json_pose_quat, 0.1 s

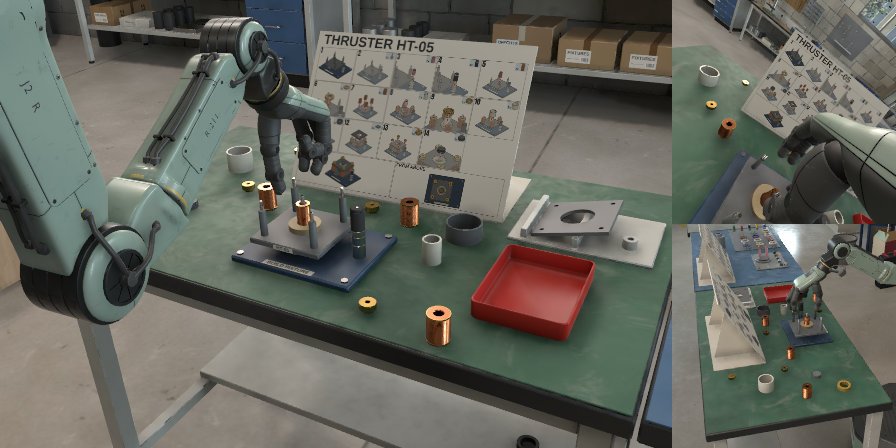R 548 170 129, 1 0 -100, 98 21 1, 61, tips 19 16 149, 31 96 150, 8 97 150, -13 48 79. Base. Camera -88 -589 565, 61 64 -47, 71 -71 -5
{"arm": {"position": [0.548, 0.170, 0.129], "rotation": [0.004, 0.629, 0.778, 0.006], "gripper": 0.061, "thumb": [0.019, 0.016, 0.149], "index": [0.031, 0.096, 0.150], "middle": [0.008, 0.097, 0.150], "ring": [-0.013, 0.048, 0.079]}, "base": [0.000, 0.000, 0.000]}

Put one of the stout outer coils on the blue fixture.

{"arm": {"position": [0.566, 0.221, 0.125], "rotation": [0.002, 0.622, 0.783, 0.000], "index": [0.031, 0.097, 0.150], "ring": [-0.013, 0.048, 0.080]}}
